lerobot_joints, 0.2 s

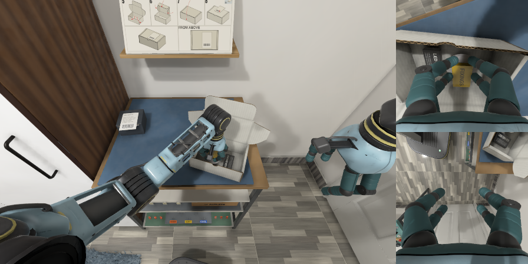R joints 80 62 -58 130 98 -108 51, 370 -212 318, 7 2 -100, 96 28 7, 59, tips 18 -37 131, 19 38 131, -19 38 131, -19 -37 131. L joints 38 -1 -34 74 18 -104 -57, 521 54 73, 5 1 -100, 2 100 1, 15, tips 19 17 129, 19 -14 128, -19 -25 131, -19 26 131. Torso joints 750. Base. Head 14 48. Camera 131 17 648, 65 16 -74, 24 -97 0
{"right_j1.pos": 79.9, "right_j2.pos": 62.0, "right_j3.pos": -58.0, "right_j4.pos": 129.5, "right_j5.pos": 97.7, "right_j6.pos": -108.3, "right_j7.pos": 50.8, "right_grip.pos": 53, "right_thumb_x.pos": 18.2, "right_thumb_y.pos": -37.5, "right_thumb_z.pos": 131.1, "right_index_x.pos": 18.6, "right_index_y.pos": 37.5, "right_index_z.pos": 131.0, "right_middle_x.pos": -18.6, "right_middle_y.pos": 37.6, "right_middle_z.pos": 130.6, "right_ring_x.pos": -18.6, "right_ring_y.pos": -37.4, "right_ring_z.pos": 131.0, "left_j1.pos": 37.6, "left_j2.pos": -1.0, "left_j3.pos": -34.2, "left_j4.pos": 74.1, "left_j5.pos": 18.2, "left_j6.pos": -103.8, "left_j7.pos": -57.1, "left_grip.pos": 13, "left_thumb_x.pos": 18.6, "left_thumb_y.pos": 17.4, "left_thumb_z.pos": 128.6, "left_index_x.pos": 18.6, "left_index_y.pos": -13.7, "left_index_z.pos": 128.0, "left_middle_x.pos": -18.6, "left_middle_y.pos": -25.4, "left_middle_z.pos": 131.0, "left_ring_x.pos": -18.6, "left_ring_y.pos": 25.6, "left_ring_z.pos": 130.9, "t1.pos": 749.9, "forward.pos": 0.0, "left.pos": 0.0, "turn_left.pos": 0.0, "pan.pos": 13.9, "tilt.pos": 48.0}

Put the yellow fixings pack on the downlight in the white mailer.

{"right_j1.pos": 79.9, "right_j2.pos": 62.0, "right_j3.pos": -58.0, "right_j4.pos": 129.5, "right_j5.pos": 97.7, "right_j6.pos": -108.3, "right_j7.pos": 50.8, "right_grip.pos": 53, "right_thumb_x.pos": 18.2, "right_thumb_y.pos": -37.6, "right_thumb_z.pos": 131.1, "right_index_x.pos": 18.6, "right_index_y.pos": 37.7, "right_index_z.pos": 131.0, "right_middle_x.pos": -18.6, "right_middle_y.pos": 38.4, "right_middle_z.pos": 130.4, "right_ring_x.pos": -18.6, "right_ring_y.pos": -37.8, "right_ring_z.pos": 131.1, "left_j1.pos": 36.6, "left_j2.pos": -0.9, "left_j3.pos": -34.8, "left_j4.pos": 72.4, "left_j5.pos": 17.8, "left_j6.pos": -100.8, "left_j7.pos": -57.3, "left_grip.pos": 13, "left_thumb_x.pos": 18.6, "left_thumb_y.pos": 17.2, "left_thumb_z.pos": 128.8, "left_index_x.pos": 18.6, "left_index_y.pos": -13.6, "left_index_z.pos": 127.8, "left_middle_x.pos": -18.6, "left_middle_y.pos": -13.2, "left_middle_z.pos": 127.7, "left_ring_x.pos": -18.6, "left_ring_y.pos": 13.5, "left_ring_z.pos": 127.6, "t1.pos": 749.9, "forward.pos": 0.0, "left.pos": -0.1, "turn_left.pos": 0.0, "pan.pos": 14.0, "tilt.pos": 48.0}
